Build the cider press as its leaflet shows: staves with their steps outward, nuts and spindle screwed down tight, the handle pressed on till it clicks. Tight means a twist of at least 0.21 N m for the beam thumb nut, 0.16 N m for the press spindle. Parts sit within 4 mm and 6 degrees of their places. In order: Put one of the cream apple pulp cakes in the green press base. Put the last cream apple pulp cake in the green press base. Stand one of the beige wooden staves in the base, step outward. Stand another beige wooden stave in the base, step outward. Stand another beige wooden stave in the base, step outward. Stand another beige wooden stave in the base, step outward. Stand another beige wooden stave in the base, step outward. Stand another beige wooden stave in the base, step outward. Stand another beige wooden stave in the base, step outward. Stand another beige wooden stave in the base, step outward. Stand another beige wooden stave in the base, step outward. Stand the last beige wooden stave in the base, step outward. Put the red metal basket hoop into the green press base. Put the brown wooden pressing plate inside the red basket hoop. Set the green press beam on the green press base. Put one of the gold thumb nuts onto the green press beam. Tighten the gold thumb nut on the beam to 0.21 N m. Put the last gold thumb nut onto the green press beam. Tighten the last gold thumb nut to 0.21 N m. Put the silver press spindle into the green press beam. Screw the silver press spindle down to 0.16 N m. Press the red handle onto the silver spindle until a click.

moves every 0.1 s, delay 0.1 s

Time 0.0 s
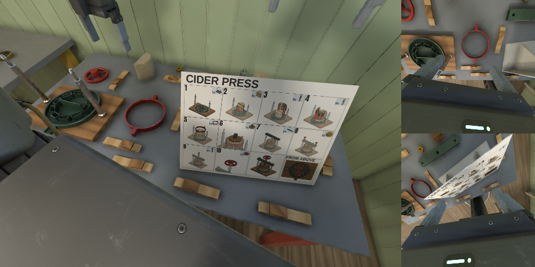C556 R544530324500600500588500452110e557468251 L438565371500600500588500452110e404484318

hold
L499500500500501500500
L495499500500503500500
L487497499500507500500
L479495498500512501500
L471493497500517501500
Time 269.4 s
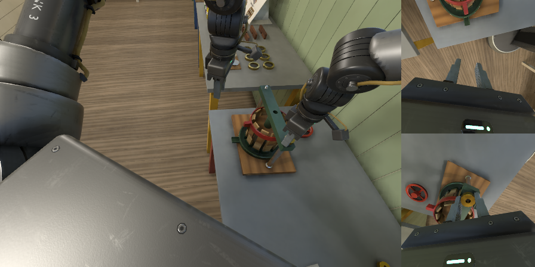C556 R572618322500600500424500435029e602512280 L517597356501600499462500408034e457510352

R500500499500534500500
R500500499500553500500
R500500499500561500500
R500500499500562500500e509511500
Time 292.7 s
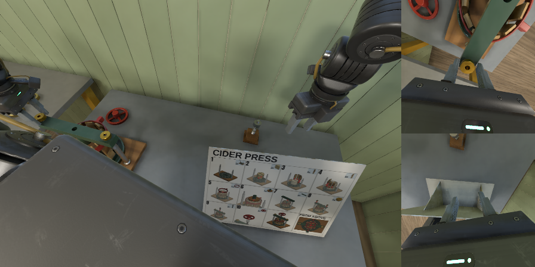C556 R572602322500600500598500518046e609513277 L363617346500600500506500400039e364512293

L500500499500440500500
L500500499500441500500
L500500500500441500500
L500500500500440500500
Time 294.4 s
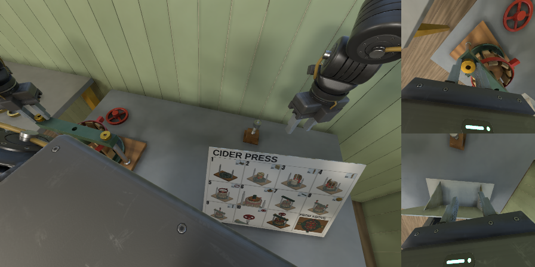C556 R572602322500600500598500518046e609513277 L363617346500600500595500530030e360521291

L500500500500512500500
L500500500500533500500
L500500500500551500500
L500500500500558500500
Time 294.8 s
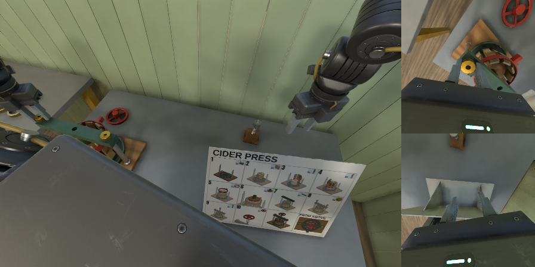C556 R572602322500600500598500518046e609513277 L363617346500600500599500513030e360520291

L501500500500559500500e503493501
L501500500500560500500
L501500500500560500500
L501500500500560500500
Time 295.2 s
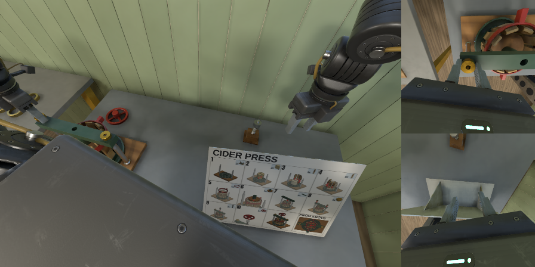C556 R572602322500600500598500518046e609513277 L363617346500600500574500433030e362516292

L501500500500560500500
L501500499500560500500
L501500499500560500500
L501500499500560500500
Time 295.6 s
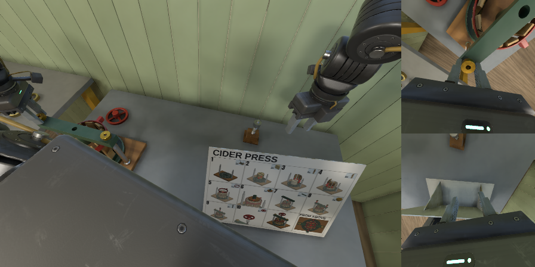C556 R572602322500600500598500518046e609513277 L362617346500600500514500401030e364513293

L501500499500560500500
L502500499500561500500
L501500499500560500500
L501500499500560500500
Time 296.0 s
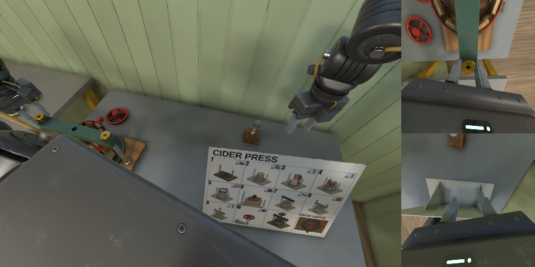C556 R572602322500600500598500518046e609513277 L362617346500600500440500420030e366509295

L501500499500560500500
L501500498500560500500
L501500498500560500500
L501500498499560500500
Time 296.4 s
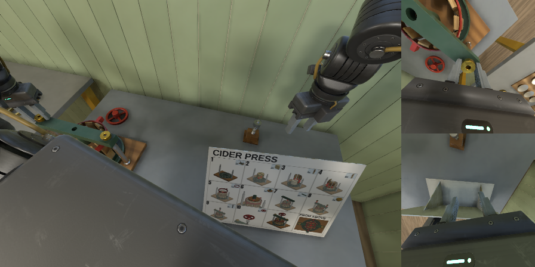C556 R572602322500600500598500518046e609513277 L363617346500600500400500496030e370504299

L501500498499561500500
L500500498500561500500
L500500498500561500500
L500500498500560500500
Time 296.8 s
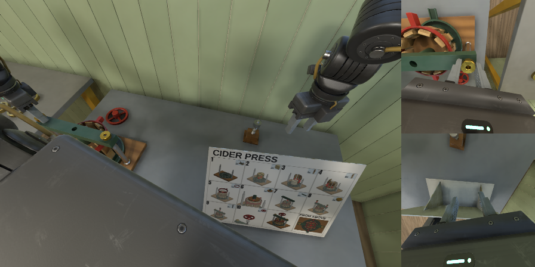C556 R572602322500600500598500518046e609513277 L363617346500600500428500569030e374501302

L500500499500559500500
L500500499500560500500
L500500499500548500500
L500500499500527500500
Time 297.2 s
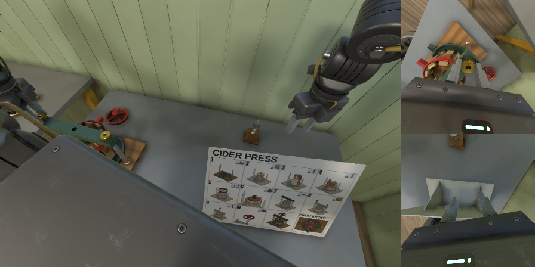C556 R572602322500600500598500518046e609513277 L363617346500600500497500600030e378498306

hold
hold
hold
L500500499500500500515
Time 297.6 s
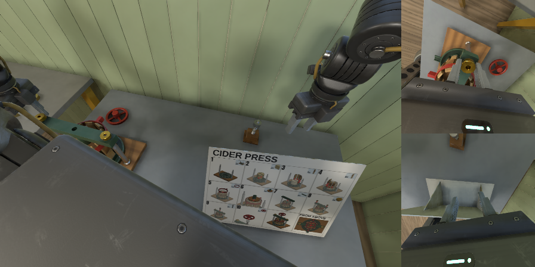C556 R572602322500600500598500518046e609513277 L363617346500600500511500599030e379498307

L500500499500500500509
hold
hold
hold
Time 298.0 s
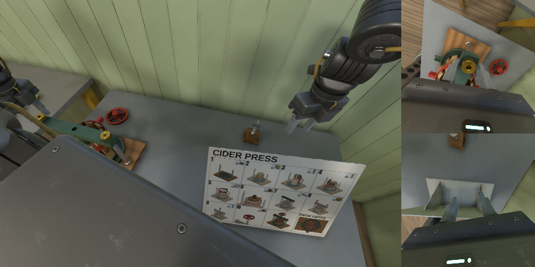C556 R572602322500600500598500518046e609513277 L363617346500600500511500599039e379498307

hold
L500499500500489500500
L500499500500468500500
L500500500500450500500
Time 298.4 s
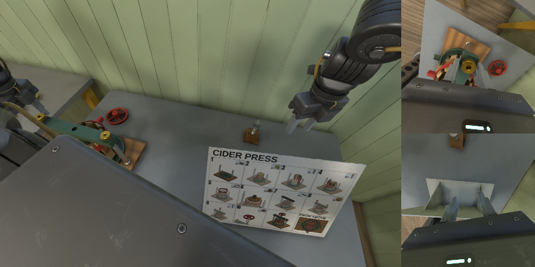C556 R572602322500600500598500517046e609513277 L363617346500600500496500600039e378499306

L500500500500441500500
L500500500500440500500
L500499500500440500500
L500500500499440500500
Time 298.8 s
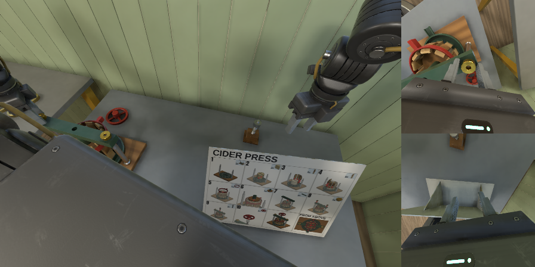C556 R572602322500600500598500518046e609513277 L363617346501600500427500568039e374501302

L500500500499440500500
L500500500499440500500
L500500500500440501500
L500500499500440501500
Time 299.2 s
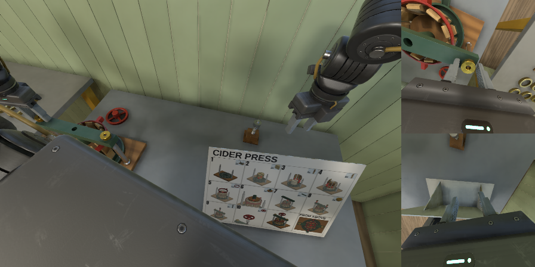C556 R572602322500600500598500518046e609513277 L363617346501600500400501506039e371504300

L501500499500440500500
L500499500500440500500
L500500500500440500500
L500500500500441500500
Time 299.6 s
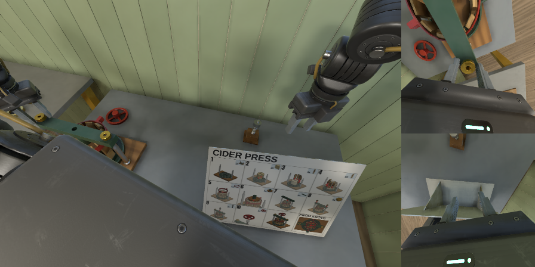C556 R572602322500600500598500518046e609513277 L363617346501600501432501426039e367509296

L500500499500441500500
L500500500499440500500
L500500500499440500500
L501500500500440500500
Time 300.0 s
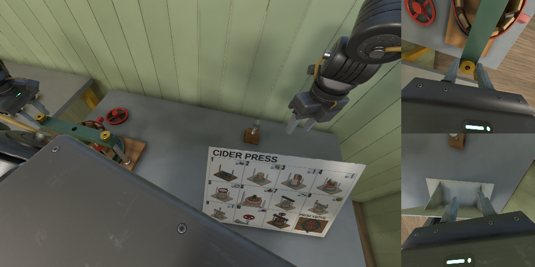C556 R572602322500600500598500518046e609513277 L363617346500600500504500400039e364513294

L500500500500440500500
L500500499500440500500
L500500499500440500500
L500500500500441500500
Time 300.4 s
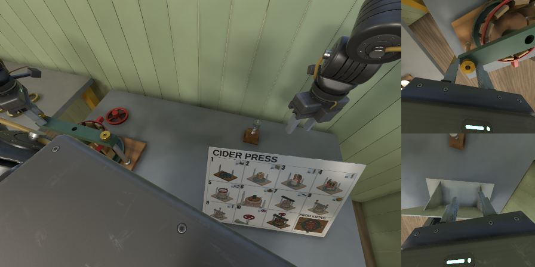C556 R572602322500600500598500518046e609513277 L362617346500600501567501425039e362515292

L501500500500441500500
L501499500499440500500
L500499500499440500500
L500499500500452500500
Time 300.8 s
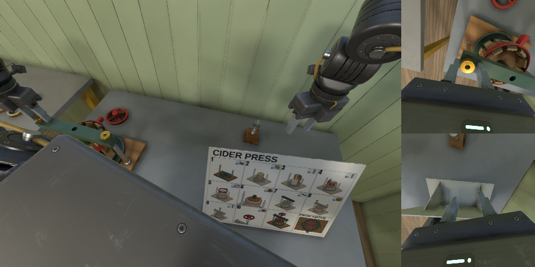C556 R572602322500600500598500518046e609513277 L363617346500600500600500494039e360519291

L500500500500473500500
hold
hold
hold
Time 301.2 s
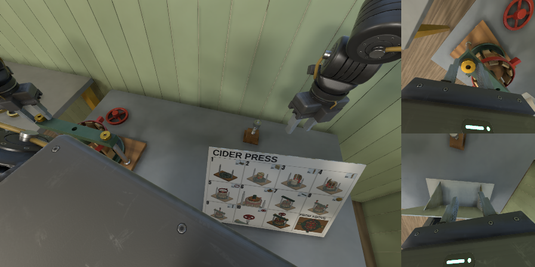C556 R572602322500600500598500518046e609513277 L363617346500600500596501528039e360521291

L500500500501500500461
hold
L500500500500500500500
hold
hold
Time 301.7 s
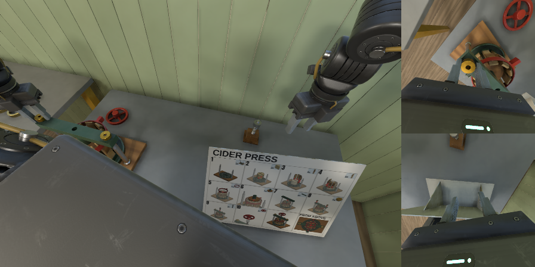C556 R572602322500600500598500518046e609513277 L363617346500600500596500528030e360521291

hold
L500500500500512500500
L500500500500533500500
L500500500500551500500
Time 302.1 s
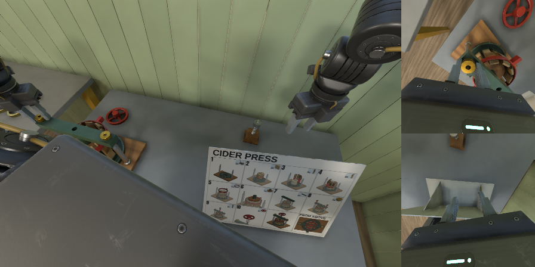C556 R572602322500600500598500518046e609513277 L363617346500600500599500511030e360520291

L501500500500558500500
L501500500500559500500
L501500500500559500500
L501500500500560500500
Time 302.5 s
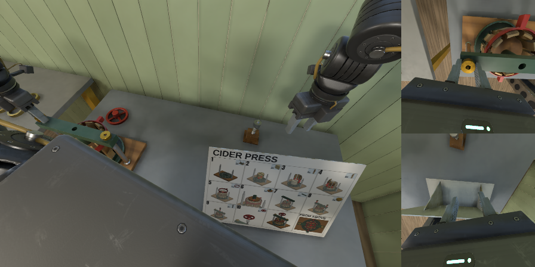C556 R572602322500600500598500518046e609513277 L363617346500600500585500447030e361517292

L501500500500560500500
L501500500500560500500e504493503
L501500499500560500500
L501500499500559500500
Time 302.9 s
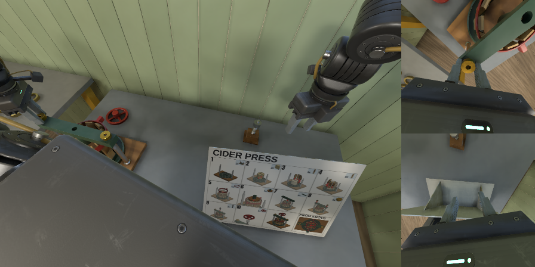C556 R572602322500600500598500518046e609513277 L362617346500600500522500403030e363514293

L501500499500561500500
L502500499500560500500
L502500499500560500500
L502500499500559499500
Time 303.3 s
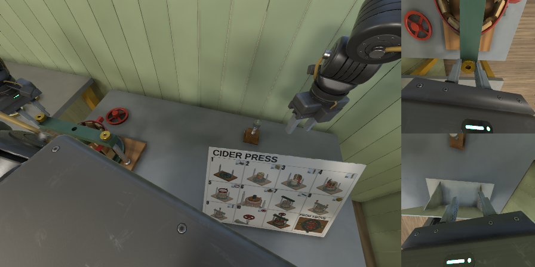C556 R572602322500600500598500518046e609513277 L362617346500600500447500415030e366510295

L501500499500560499500
L501500499500560500500
L501500498500560500500
L501500498500560500500
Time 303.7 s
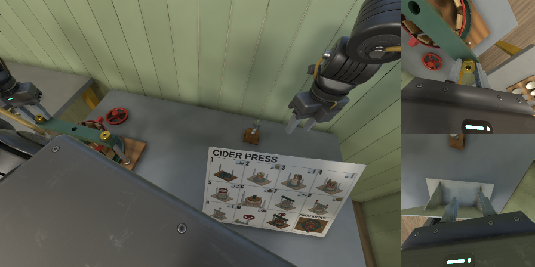C556 R572602322500600500598500518046e609513277 L362617346500600500403500478030e368507298

L501500498500560500500
L501500498500560500500
L501500498499560500500
L500500498499559500500
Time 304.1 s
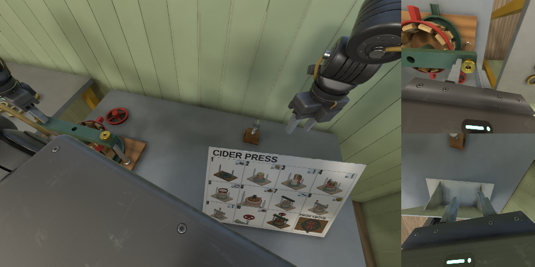C556 R572602322500600500598500518046e609513277 L363617346500600500415500553030e372503301

L500500498499560500500
L500500499500560500500
L500500499500560500500
L500500499500548500500
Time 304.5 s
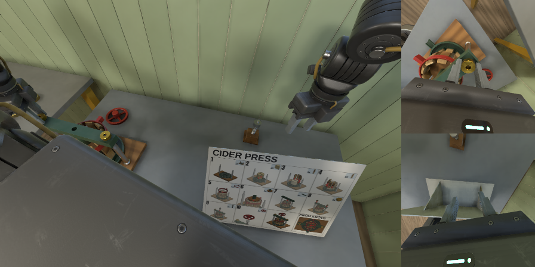C556 R572602322500600500598500518046e609513277 L363617346500600500478500597030e376500305

L500500499500527500500
L500500499500509500500
hold
hold
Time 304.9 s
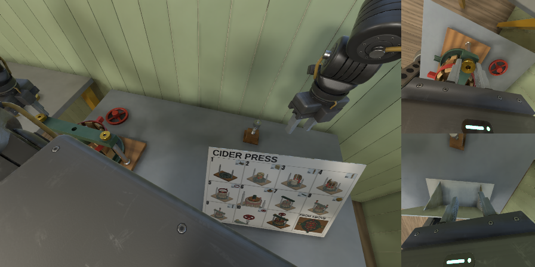C556 R572602322500600500598500518046e609513277 L363617346500600500511500599030e378498306

L500500499500500500515
L500500499500500500509
hold
hold
L500499500500496500500
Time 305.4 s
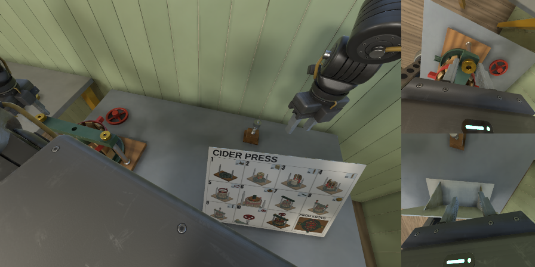C556 R572602322500600500598500518046e609513277 L363617346500600500511500599039e378498307

L500499500500478500500
L500499500500458500500
L500500500500445500500
L500500500500441500500
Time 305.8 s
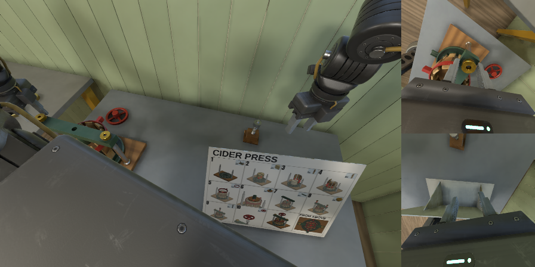C556 R572602322500600500598500518046e609513277 L362617346500600500485500599039e377499305

L500500500500440500500
L500500500500440500500
L500500500500441500500
L500500500499440500500
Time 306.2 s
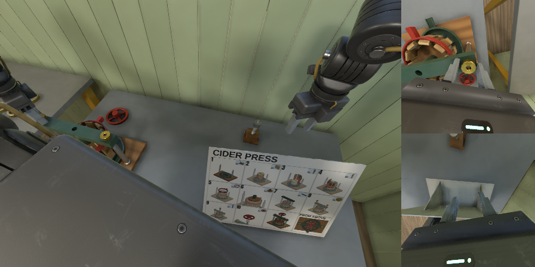C556 R572602322500600500598500518046e609513277 L363617346500600500421500561039e373502301

L500500500499440500500
L500500500500440500500
L500500500500440500500
L500499499500440500500
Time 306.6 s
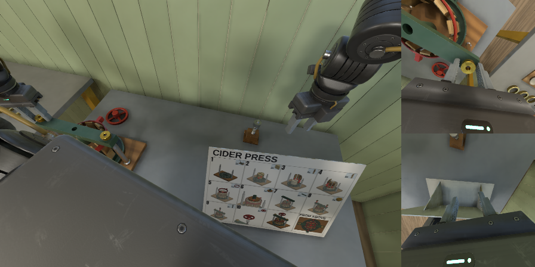C556 R572602322500600500598500518046e609513277 L363617346501600500401501486039e369506298

L500500499500440500500
L501500500500440500500
L501500500499441500500
L500500500499441500500
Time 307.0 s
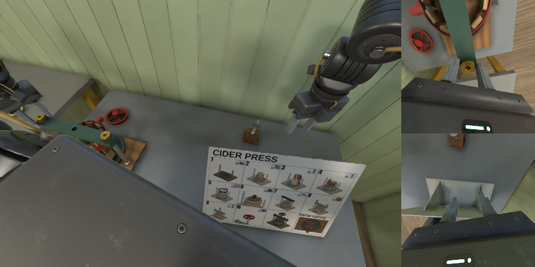C556 R572602322500600500598500518046e609513277 L363617346501600501440501420039e366509295

L500500500499441500500
L500500500500441500500
L500500500500441500500
L500500499500440500500
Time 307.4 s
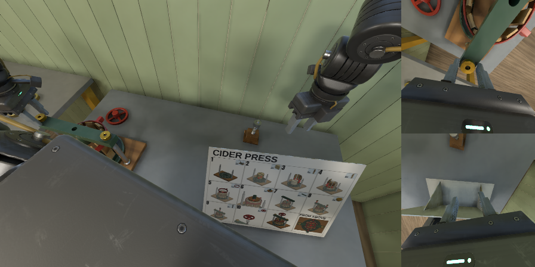C556 R572602322500600500598500518046e609513277 L363617346501600501513500401039e363513293

L500500500500439500500
L500499500499439500500
L500499500499440500500
L501500500500441500500
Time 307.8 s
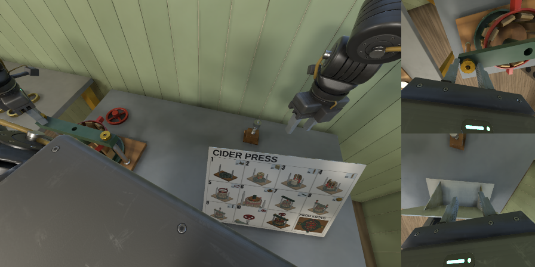C556 R572602322500600500598500518046e609513277 L362617346500600501580500440039e361517291

L501500500500440500500
L501500500500444500500
L500500499500462500500
L500500500500483500500
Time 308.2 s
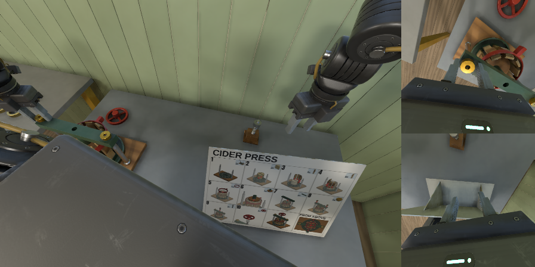C556 R572602322500600500598500518046e609513277 L363617346500600500599500513039e360521290

hold
hold
hold
L500500499500500500461
hold
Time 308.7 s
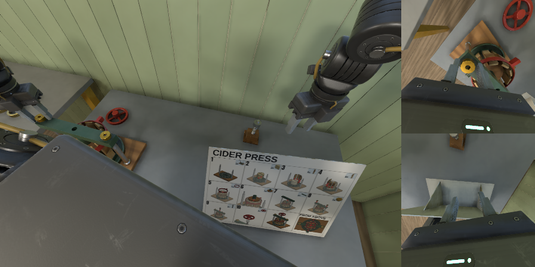C556 R572602322500600500598500518046e609513277 L363617346500600500596500528039e359521290

hold
hold
hold
hold
L500500500500512500500
